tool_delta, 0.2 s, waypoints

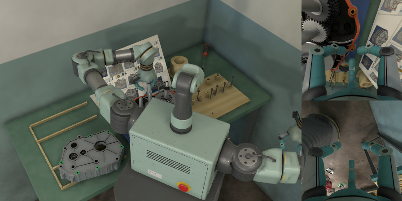R 575 1107 839, 0 100 0, 86 0 -51, 60, tips 0 -38 147, 32 19 147, -33 19 146. L -15 1147 1226, 0 100 0, -96 0 29, 29, tips 0 23 132, 19 -11 132, -20 -11 132. Base. Camera 1295, 0 70 71, 100 0 0

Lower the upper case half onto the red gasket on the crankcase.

R500500500500500500499t500501500i500500500m500500500 L499503468500500500501t500500500i500500500m500500500
